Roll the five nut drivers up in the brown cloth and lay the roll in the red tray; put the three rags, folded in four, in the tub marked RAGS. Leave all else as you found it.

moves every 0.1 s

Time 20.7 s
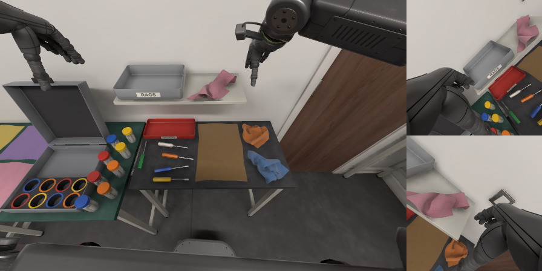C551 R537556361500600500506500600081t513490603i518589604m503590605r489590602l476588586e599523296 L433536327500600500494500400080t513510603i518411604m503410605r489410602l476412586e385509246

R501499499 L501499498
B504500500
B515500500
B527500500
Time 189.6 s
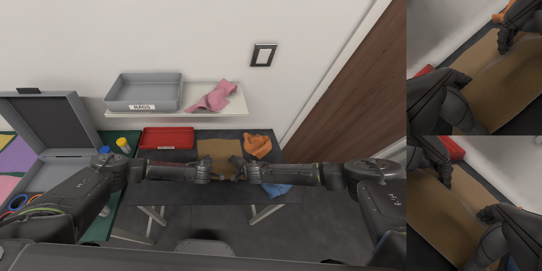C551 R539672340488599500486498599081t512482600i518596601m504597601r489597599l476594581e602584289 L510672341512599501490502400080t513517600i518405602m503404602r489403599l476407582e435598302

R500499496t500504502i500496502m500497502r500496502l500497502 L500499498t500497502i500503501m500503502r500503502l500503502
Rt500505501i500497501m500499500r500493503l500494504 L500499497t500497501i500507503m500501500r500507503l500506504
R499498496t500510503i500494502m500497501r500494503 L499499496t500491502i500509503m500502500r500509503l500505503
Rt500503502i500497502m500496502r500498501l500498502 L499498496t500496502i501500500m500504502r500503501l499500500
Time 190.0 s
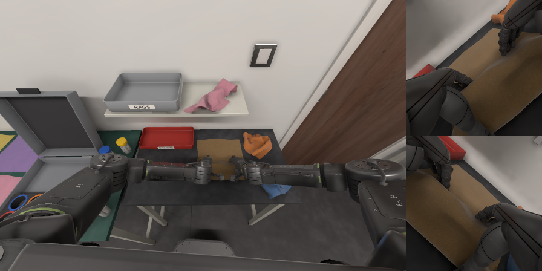C551 R540672339488599500486498599081t512487601i518592602m504595602r490592601l476590584e602584289 L511672340512599501490502400080t513514601i518411604m503406603r489408601l477413586e435598302

R499498497t500501501i500498501m500499501r500498501l500498501 Lt499494502i500503501m500502501r500504501l500501500
R500499497t500508502i500495502m500497501r500498500 L500498497t500487503i500507502m500504501r500503500
R500499497t501520503i500488503m500493501r500495500l500497502 Lt500478503i499513503m500507501r500505500l500501501
R500499497t501520503i500490503m500492502 L500499497t500478504i499514503m500510503r500504500l499500500
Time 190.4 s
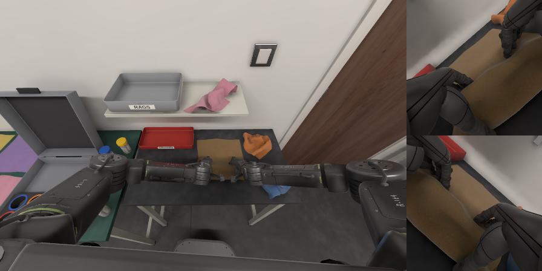C551 R539672339488599500486498599077t513497605i517582606m504590604r490588602l476587586e602584288 L511672339512599501490502400080t513507604i518412605m503411604r489414602l477417588e434598302

R500499497t501520503i500490502m500489502r500494500l501496503 L499499497t501477504i499518502m500509502r500506500l499503501
Rt500513501i500492500m500492501r500492500l501493503 L499500497t500487502i500512501r500507500l500504502
R500499497t500511500m500494500 L499499497501500500500t500492501
Rt500513500i500490500 Lt500488500i500509500m500502500
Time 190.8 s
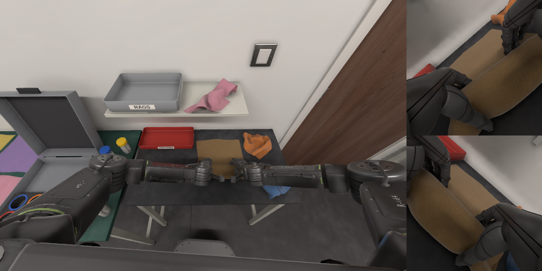C551 R540672338488599500486498599062t514506607i517580606m504580606r490580602l477580589e603584288 L510672339512599501490502400061t513495607i517421606m503420606r489422602l477420590e434599301

R499499497t500514499i500490500m500497500l500498501 L500499497t500487500i500510500
R499499497501500500500i500489500m500496500r500497500e499498502 Ll500501500
Rt499515499i500489501m500496500r500497500l500498501e499499502 Lt500488499i500510500m500502500r500501500l500502501
R500500498t500511498i500490500m500496500r500496500l500497501 L500500498t500492498m500503499r500502500l500502501
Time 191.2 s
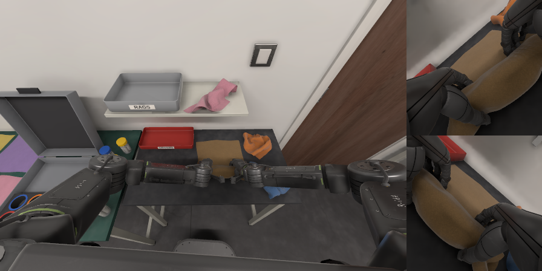C551 R540672337488599501486497599052t514513606i517576606m504577605r490577602l477578590e603583288 L511672338512599502490503400050t513487607i517427606m503421606r489422602l477422590e434599301

R500499497t500511498i500488500m500495500r500496500l500496501 Lt500493498i500507499r500503500l500502501
R500499497t500510497i500487499m500495499r500495500l500496501 L499499497t500492498i500508500m500503500r500504500l500503501
Rt500511496i500485498m500490499r500494500l500496500 L499499497t501486495i500517497m500514499r500507500l500507501
R499499498t499505498i500490499m500494500r500497500l500497500 L499500497t500492497i500513498m500513499r500512500l500511500
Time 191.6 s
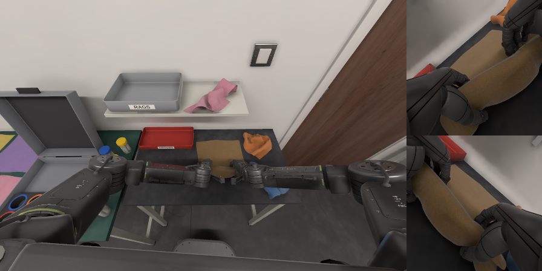C551 R540672337488599501486497599038t514519604i518570606m504570605r490571602l477573592e603583288 L510672338512599502490503400036t514479605i518434606m503427605r489427602l477426592e434599301

R499499497t499496500i500496500m500498500 L500499497t500496498m500509499r500512500l499510500
Rt499488501i500503500m500504501r500502500l500501500 L500499497501500500500t499501500i500504500m500501500r500506500l500505500
Rt499491501i500501500m500501501r500499500l500499500 Lt499504500i500500501r500500501l500499500
R499499497t499493500i500501500m500501500r500499500l500499500 L499499497t499510501i500493501m500496501r500494500l501495500
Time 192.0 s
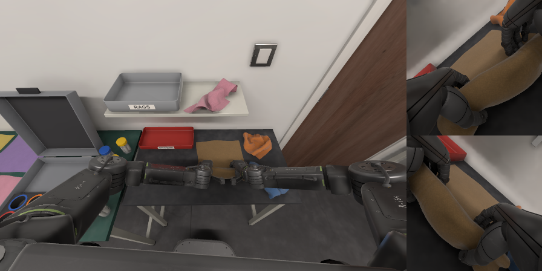C551 R540672336488599501486497599044t513512605i518569605m504569605r490571602l477572592e603583287 L511672337512599502491503400031t513480604i518438605m503436605r489437602l477435592e434599300

R499499497501500500500t499500500i500497500m500497500r500497500l500497500 Lt500507501i500496500m500499501r500497500l500497500
Rt500508499m500499499r500494500l500495500 Lt500505500i500497499m500499500r500498500l500498500
R500500498t501517498i500493499m500497499 L500500498t500499500i500502500m500502500r500502500l500502500
R500500498t502523496i500489499m500495499 L500500497501500500500t500492500i500503500r500506500l500506500
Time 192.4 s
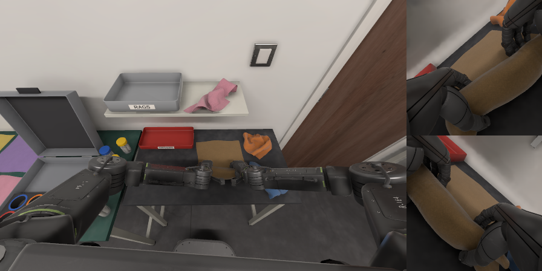C551 R540672336488599502486496599042t513513604i518569605m504567605r490565602l477567592e604584287 L511672337512599502490504401043t513489604i518433605m503433605r489434602l477432592e434599300

R500499497t502522495r500498500l500498500 Lt501484498i500507499m500503499
R499499497501500500500t501518495i500487498m500494499r500497500l500497500 L499499497t501478496i500510499m500505499e501497502
Rt500512497i500488498m500494500r500494500l500494500 L499499497t501479494i499511498m500506499r500504500l500503500
R500500498t500506499i500490498r500494500l500494500 Lt501483495i499511498m500506499l500503500
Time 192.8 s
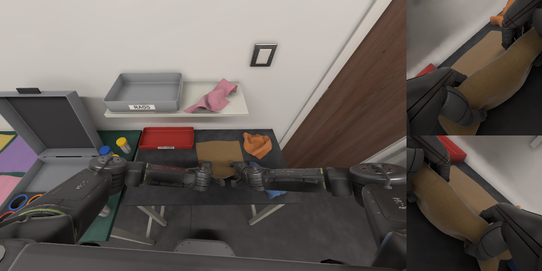C551 R539672335488599503486496599021t514529602i518563605m504561604r490561602l477563592e604584287 L511672336512599503490504401027t514476603i518437605m503437605r489438602l477437592e434599301

R500500498t500508498i499489498m500496500 L500499498501500500500t501485495i500512497m500506499r500505500l500504500
R500500497501500500500t500511497i499487498m500495499r500497500l500497500 Li500512498
Rt501512496l500498500 L499499498501500500500r500503500
R500501497m500495499r500498500 L499499497501500500500t500489497m500504499l500502500
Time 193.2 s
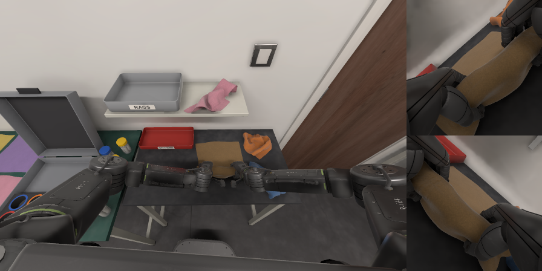C551 R539671335487599504486494599020t514528603i517562605m504560605r490557602l477558592e604584286 L511672335512599504490505401019t514472602i517439605m503440604r489442603l477441592e434599301

R500501497501500500500t501513496i500487498l500499500 Li500511498
R500501497i500487497m500495499r500498500l500499500 L500500497501500500500t500489497i500511498r500503499l500502500
R500500497t501515495m500494499r500497500l500498500 L500499498t500487497m500503500l500503500
R500500497501500500500i499487497l500498500 L500499498501500500500t501486496i500511498m500503500
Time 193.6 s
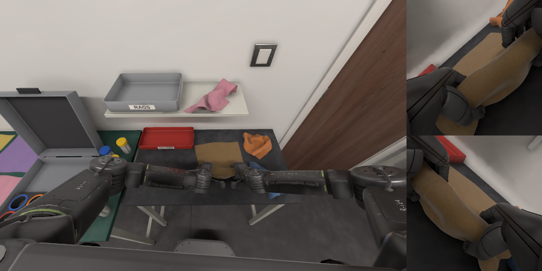C551 R540672334487599505486493599020t514527603i518561605m504558605r490556602l477557592e605585285 L511672335512599505490506401018t514473602i518441605m503443604r489444602l477442592e434600300

Lm500503500r500502500
Ri500487497m500494498l500499500 L499499499t501485495m500503499
Li499511497r501503500
Rt501516494i500487497 L499499499
